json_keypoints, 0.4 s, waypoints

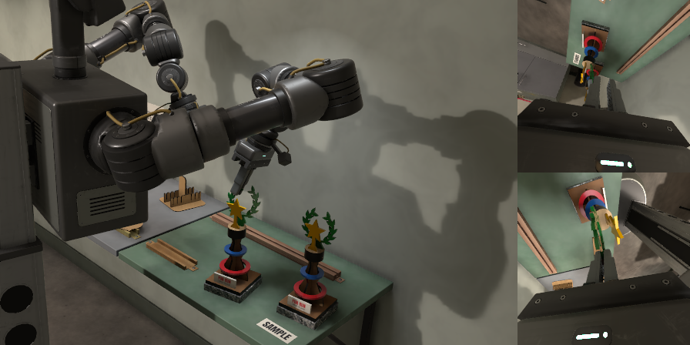R 410 -89 251, -33 17 -93, -88 -40 24, 4. L 385 12 305, 22 -47 -85, 91 41 0, 14. Base. Camera -346 -1138 817, 57 73 -37, 80 -59 6
{"right": {"points": [448.9, -110.1, 362.2, 420.1, -84.5, 247.9, 398.9, -94.1, 253.6]}, "left": {"points": [359.0, 68.8, 407.6, 400.3, 19.1, 305.1, 369.3, 5.1, 305.1]}, "base": [0.0, 0.0, 0.000]}

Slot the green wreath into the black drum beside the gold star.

{"right": {"points": [440.9, -114.2, 362.6, 416.3, -86.0, 248.1, 398.4, -94.2, 251.7]}, "left": {"points": [358.3, 68.6, 407.6, 400.3, 18.8, 305.4, 369.3, 4.8, 305.1]}, "base": [-0.5, 0.0, 0.000]}
